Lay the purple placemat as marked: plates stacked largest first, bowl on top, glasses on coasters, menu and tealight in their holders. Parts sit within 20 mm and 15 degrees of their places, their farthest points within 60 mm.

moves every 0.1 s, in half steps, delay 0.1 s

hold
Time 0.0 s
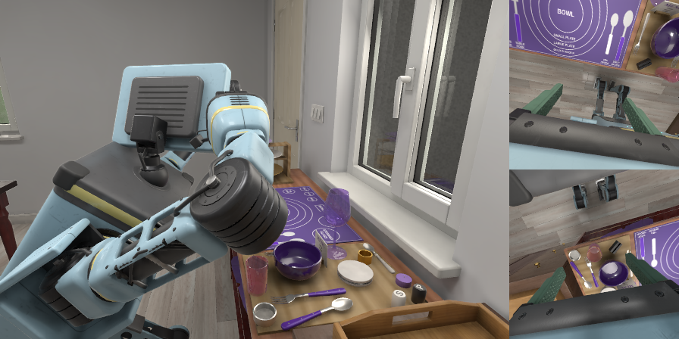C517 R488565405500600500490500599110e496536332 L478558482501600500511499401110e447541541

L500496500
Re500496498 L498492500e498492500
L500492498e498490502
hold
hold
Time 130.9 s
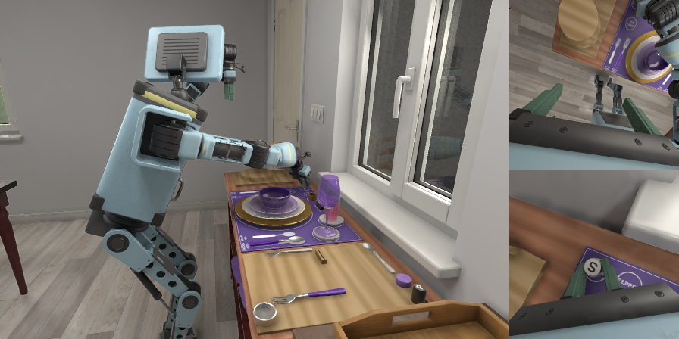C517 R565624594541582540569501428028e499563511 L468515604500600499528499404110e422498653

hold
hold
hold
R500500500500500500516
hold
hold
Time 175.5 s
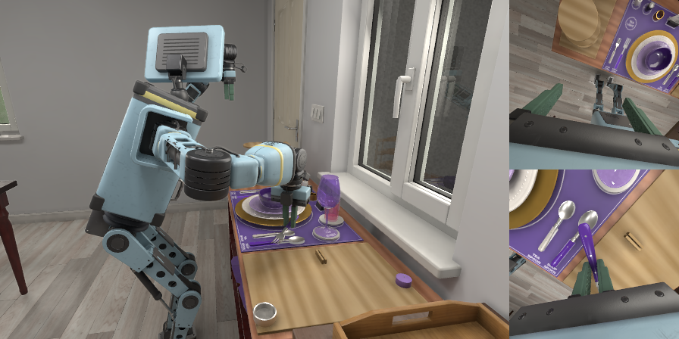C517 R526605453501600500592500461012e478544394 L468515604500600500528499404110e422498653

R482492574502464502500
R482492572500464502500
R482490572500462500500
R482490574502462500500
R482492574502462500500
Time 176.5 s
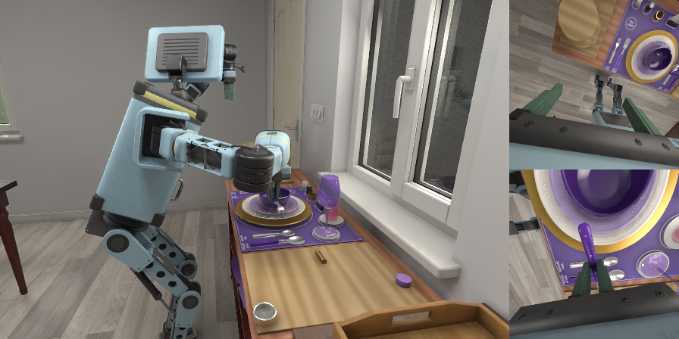C517 R516600493500600500595500531012e503549419 L468515604500600500528499404110e422498653

R482498574502462500500
R482498574502462500500
R482500572500462500500
R482500572500464500500
R482500572502464500500
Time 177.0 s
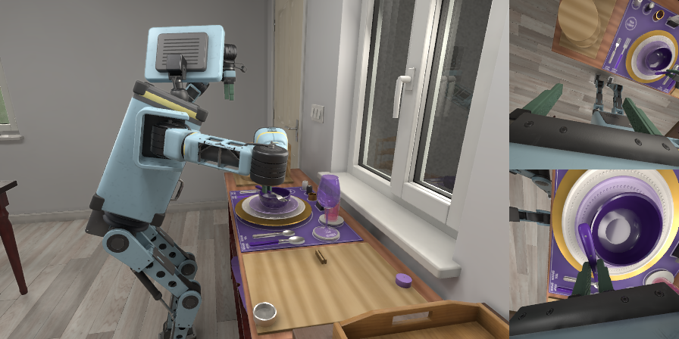C517 R510600513499600500577501563012e512551438 L468515604500600500528499404110e422498653

R482500572502462498500e521496572
R482502572500462498500
R482502572500464500500
R482502572500464500500
R482504572500462500500
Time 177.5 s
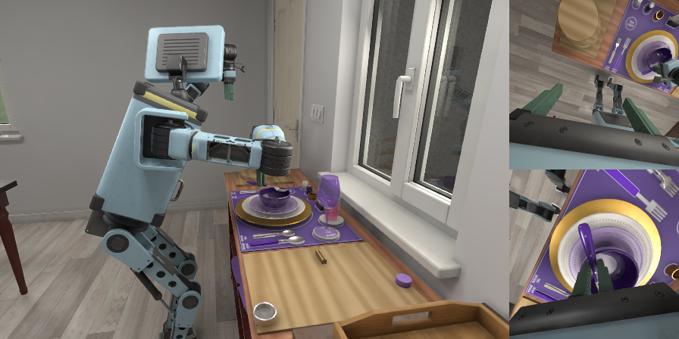C517 R505600533499600500551500586012e516551458 L468515604500600500528499404110e422498653

R482504572502462500500
R482504572502462500500
R482506572500462498500
R482510572500462498500
R482516572500464500500
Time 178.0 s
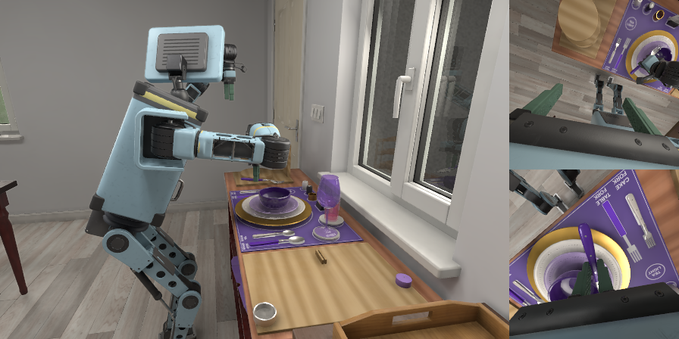C517 R500602553500600500517500599012e515551479 L468515604500600500528499404110e422498653

R480528571500464500500
R484550564502466500500
R486568554502472500500
R491570533500482500500
R497560512
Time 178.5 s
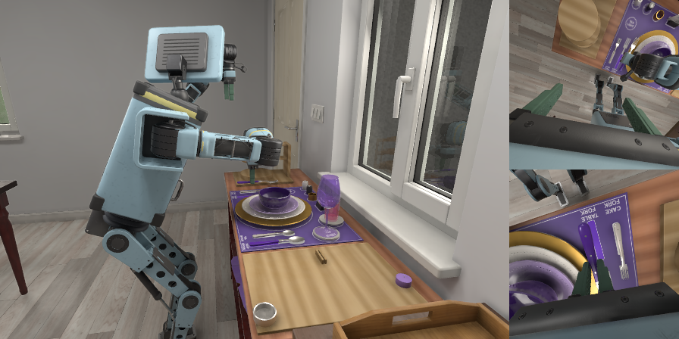C517 R495614570499600499486501599012e509557494 L468515604500600499528499404110e422498653

R500552502
R500544500
R500538500
R500532500
R500518500
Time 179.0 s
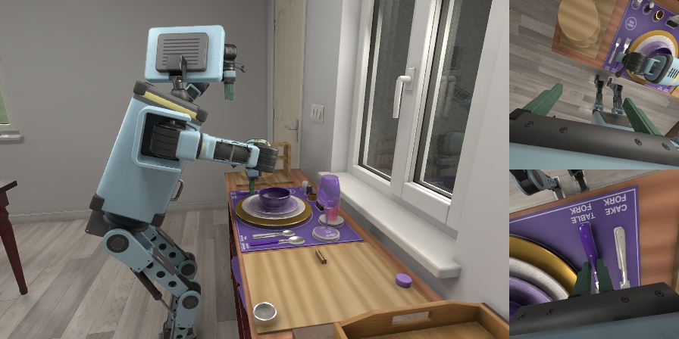C517 R495627570499600499485500599012e507563495 L468515604500600499528499404110e422498653

hold
hold
hold
hold
R500500498500500500511
hold
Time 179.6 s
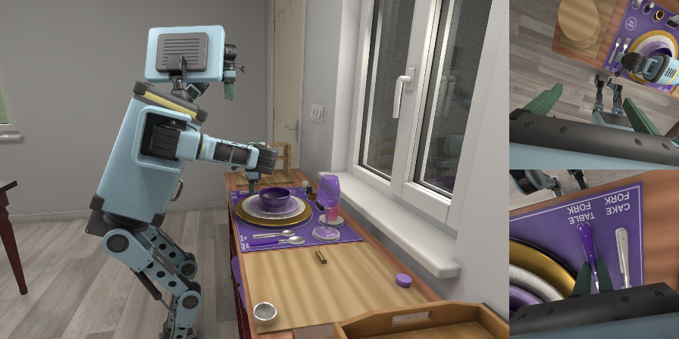C517 R495629570499600500485500599019e507564495 L468515604500600499528499404110e422498653

hold
hold
R500490502
R500472502
R501446496
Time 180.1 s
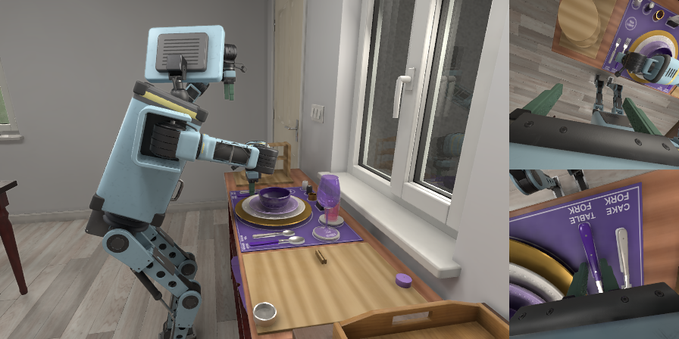C517 R495626570499600500485500599023e508562495 L468515604500600499528499404110e422498653

R501420486
R502416466502504502503
R503424439502508502500
R503444415501510504503
R504462400503512505500
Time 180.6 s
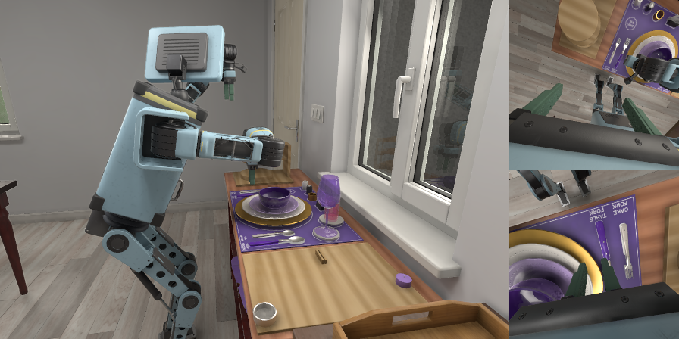C517 R496606558498600501490499599029e514553482 L468515604500600499528499404110e422498653

R503478394503512505503
R504484392503512507500
R504488392501514506500
R504490390501514506500
R504492390501512506505
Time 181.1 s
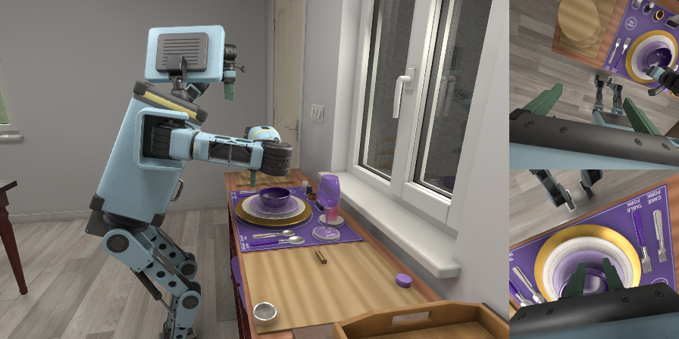C517 R497601529494600505502495600032e515552450 L468515604500600499528499404110e422498653

R504492390503512507500
R504492392503512507503e457484382
R504496392501514506500
R504498392501514506503
R504498392501512506500
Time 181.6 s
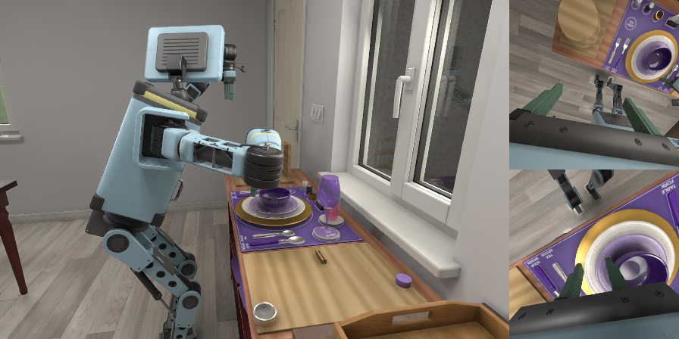C517 R499600499489599508515494599043e502549417 L468515604500600499528499404110e422498653

R505498393501512504500
R505500393501512506500
R504502392501512506505
R505504393501512506500
R504506392501514506503
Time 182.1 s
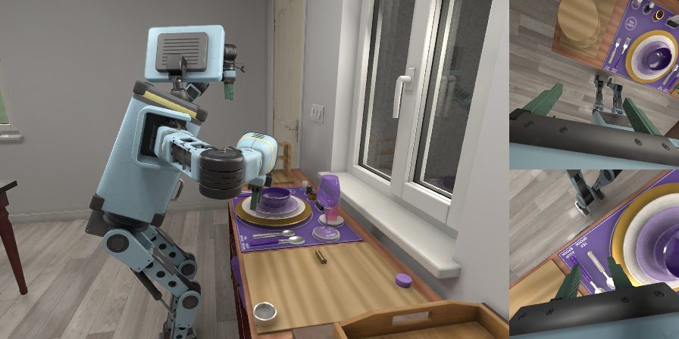C517 R500600469485598511526493596048e476544393 L468515604500600499528499404110e422498653

R505506393501514506500
R506508391501512506503
R504510392499512506500
R504512392499512506500e431484478
R505514393501512506500
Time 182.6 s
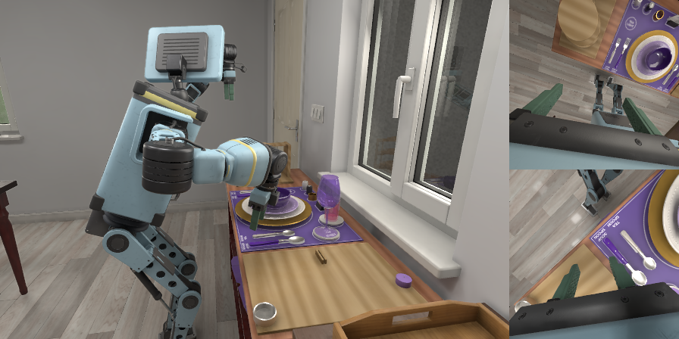C517 R502602439480597514538494592054e453537383 L468515604500600499528499404110e422498653

R505514393501512506505
R504516392499512506500
R504518392499512506503
R505520395499512506500
R505522395498512508503
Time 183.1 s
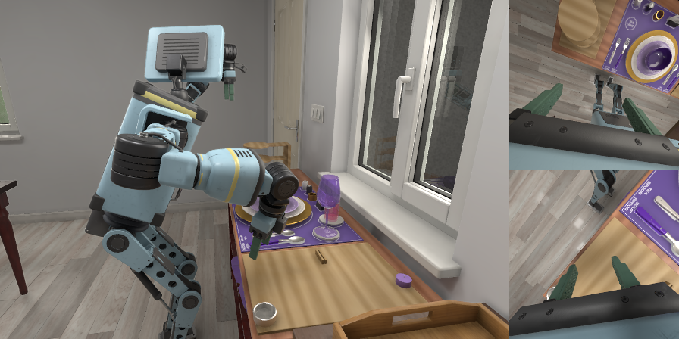C517 R503607410477596518549496587062e444534381 L468515604501600499528499404110e422498653

R505522393498512508500
R505524397499512506500e510512500
R503528404499510506500
R502528425499508504503
R503526451499506504500
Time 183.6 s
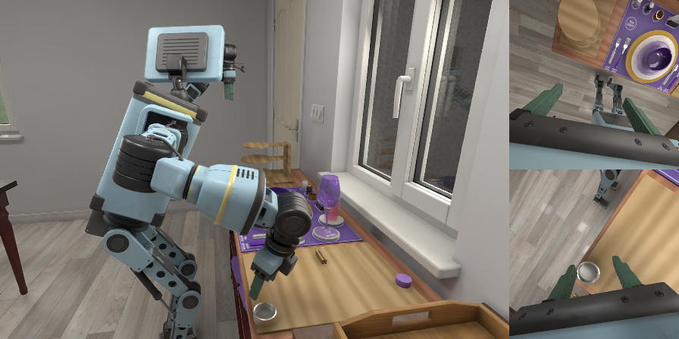C517 R504614384473594520558499582068e447536382 L468515604500600499528499404110e422498653

R502520474
hold
hold
hold
hold
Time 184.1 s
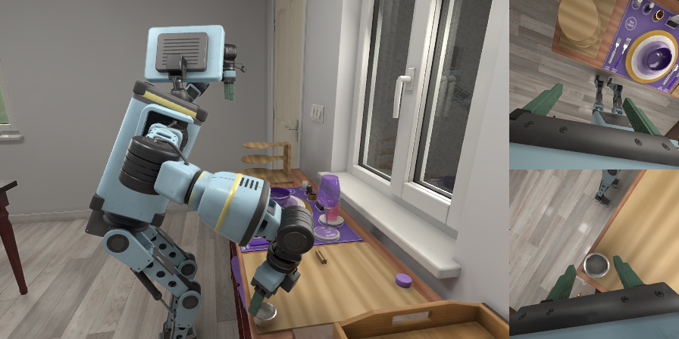C517 R505616381472594520559500581068e449536382 L468515604500600499528499404110e422498653

R502512500
R502522500
R502532500
R502536500500502500500
R500532500
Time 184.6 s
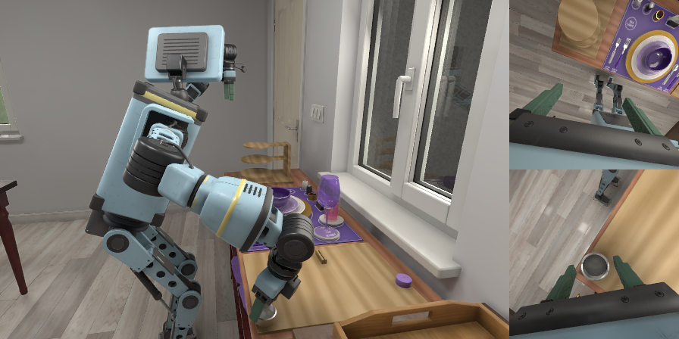C517 R505623381472594521559500581068e452538383 L468515604500600499528499404110e422498653

R500522500
R500512502
hold
hold
R500500500498500500477
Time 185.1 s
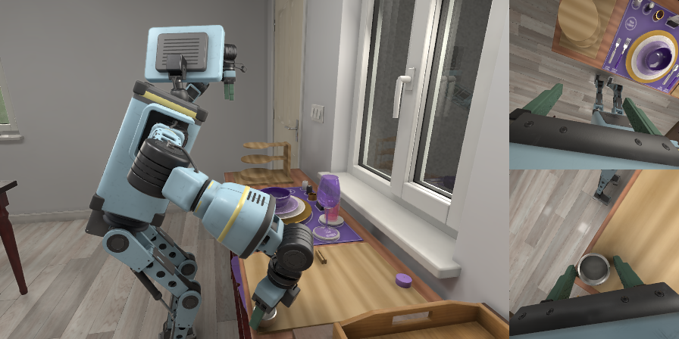C517 R505626381472594521559500580068e453538383 L468515604500600499528499404110e422498653

hold
R500500500500500500500
hold
hold
hold
R500480500500500500490
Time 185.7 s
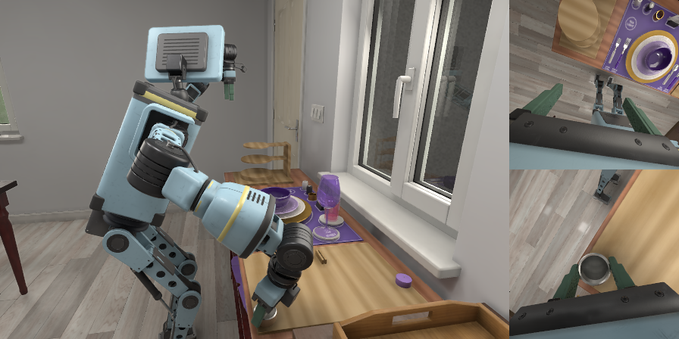C517 R505626381473594520559500580053e453538383 L468515604500600499528499404110e422498653

R503460507
R505448532500504500500
R511446562500510500500
R516452584498512498500
R519462597498514498500
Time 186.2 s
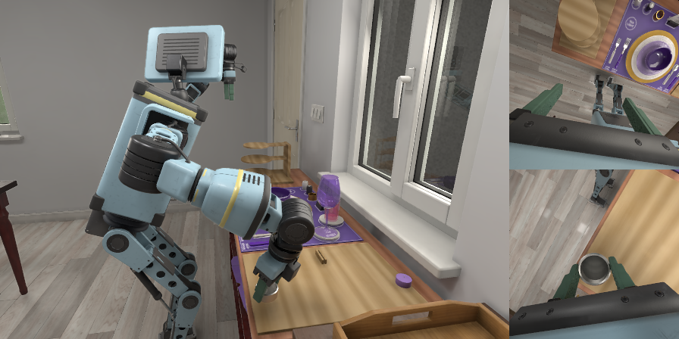C517 R507613393475595521564500577053e448535382 L468515604500600499528499404110e422498653

R520470603500516500500e506510499
R522476605500516500500
R522478605500516498500
R520480605500516498500
R521478607500516498500
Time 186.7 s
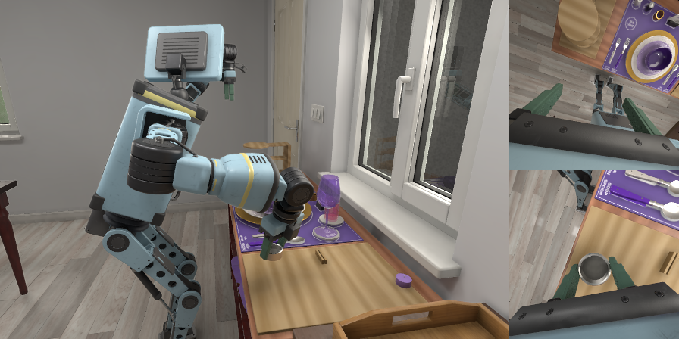C517 R513606421479595523575500566053e453537383 L468515604500600499528499404110e422498654

R521480607500516500500
R519482607500516500500
R520484605500516498500
R521486607500516498500
R521486607500516500500
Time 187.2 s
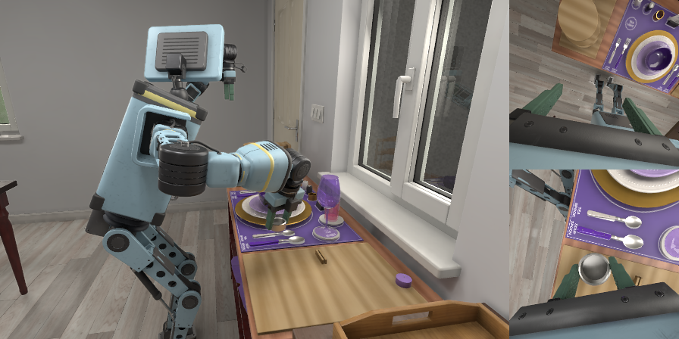C517 R518601451483595525584500555053e467541388 L468515604500600500528499404110e422498654

R521488607500516500500
R521490607500516500500
R522490605500516498500
R522490605502516498500
R521492607502516498500e570510561
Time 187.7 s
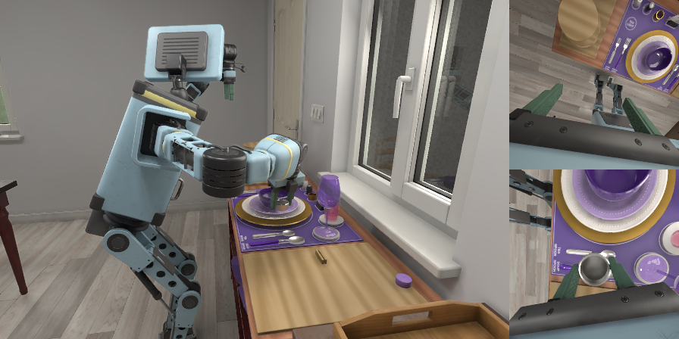C517 R523598480488595527591500542053e487546401 L468515604500600500528499404110e422498654

R521494609500516500500e571508567
R521496607500516500500e566508572
R519498607502516500500
R520498605502516498500
R521500607502516498500
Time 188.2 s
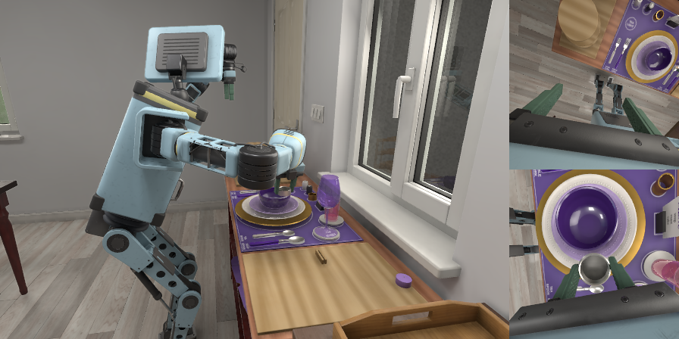C517 R529598510492595530596500527053e505548421 L468515604500600500528499404110e422498653

R521500607500516498500
R521504607500516500500
R521504607502516500500e532500593
R522506605502516498500
R522506605502514498500
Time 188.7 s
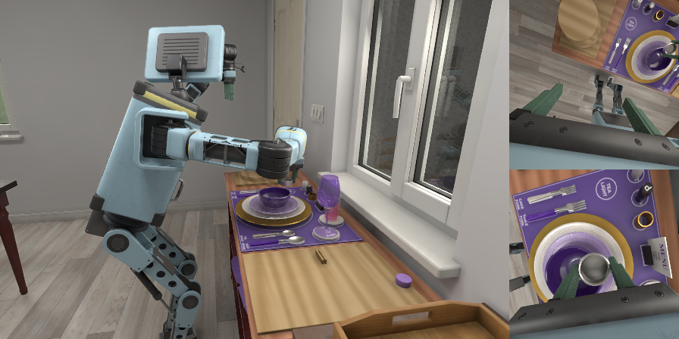C517 R534598539496595531599500512053e515550448 L468515604500600500528499404110e422498653

R519508607502514498500
R521510607504516499500
R522512605504516499500
R522518603502516500500
R521526601502516500500
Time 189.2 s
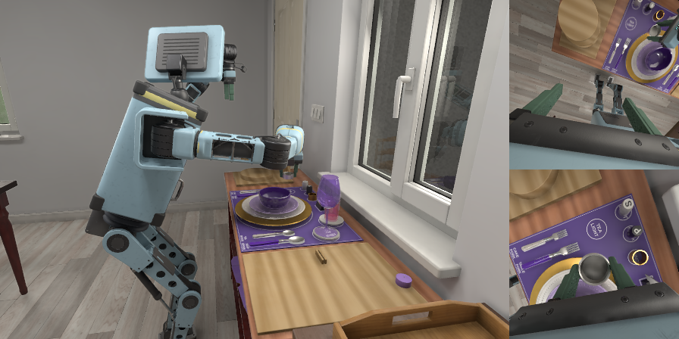C517 R539602568500594533600500498053e515551477 L468515604500600500528499404110e422498653

R518544592502514498500
R518560578502510498500
R511568550502508498500
R507566522
R505558503
